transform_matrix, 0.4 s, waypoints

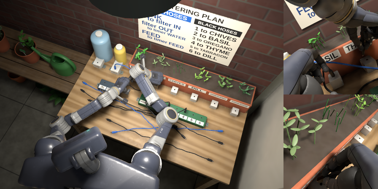R 662 -192 948, 24 5 -97, 11 -99 -3, 0, tips 15 40 124, 24 53 126, 6 51 125, -10 41 61, -22 40 55. L 585 -49 962, 33 -35 -87, -88 22 -42, 27, tips 16 -18 107, 16 -75 108, 7 -44 74, -9 -40 66, -21 -39 59. Base. Camera -111 -236 2372, 42 7 -91, 14 -99 -2
right matrix: 0.966 0.105 0.237 0.662 0.096 -0.994 0.050 -0.192 0.240 -0.025 -0.970 0.948; gripper: 0.000; thumb: 0.015 0.040 0.124; index: 0.024 0.053 0.126; middle: 0.006 0.051 0.125; ring: -0.010 0.041 0.061; little: -0.022 0.040 0.055
left matrix: -0.340 -0.879 0.334 0.585 -0.910 0.218 -0.353 -0.049 0.238 -0.424 -0.874 0.962; gripper: 0.027; thumb: 0.016 -0.018 0.107; index: 0.016 -0.075 0.108; middle: 0.007 -0.044 0.074; ring: -0.009 -0.040 0.066; little: -0.021 -0.039 0.059
base: 0.000 0.000 0.000

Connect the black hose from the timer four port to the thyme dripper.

right matrix: 0.970 0.105 0.219 0.660 0.101 -0.994 0.031 -0.192 0.221 -0.008 -0.975 0.946; thumb: 0.016 0.044 0.123; index: 0.024 0.050 0.125; little: -0.021 0.040 0.055
left matrix: -0.340 -0.879 0.334 0.584 -0.910 0.218 -0.354 -0.049 0.238 -0.424 -0.874 0.962; gripper: 0.026; index: 0.016 -0.076 0.108
